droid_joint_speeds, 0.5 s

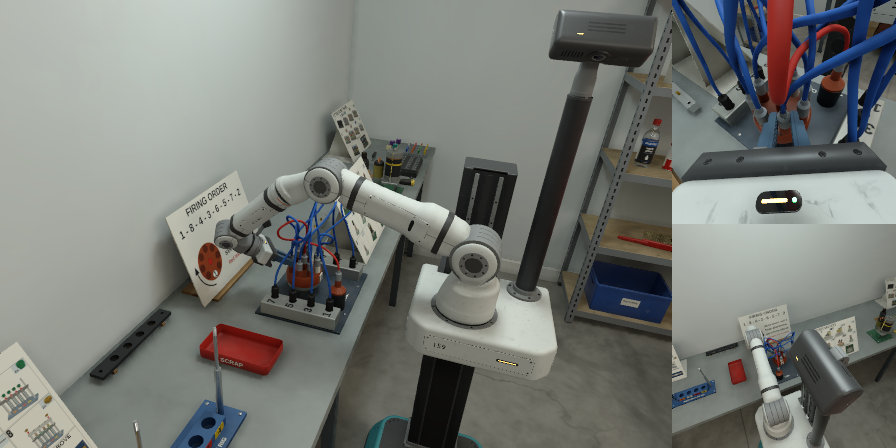R joints 93 68 64 146 -96 -29, -92 -533 927, -52 67 -53, 79 62 0, 17. Torso joints 589. Base. Camera 1104 -61 1716, -86 -24 -45, -30 95 6

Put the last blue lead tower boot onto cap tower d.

[0.00, 0.00, -0.01, 0.00, -0.01, 0.00, 0.71, 0.000, 0.000, 0.000, 0.000]
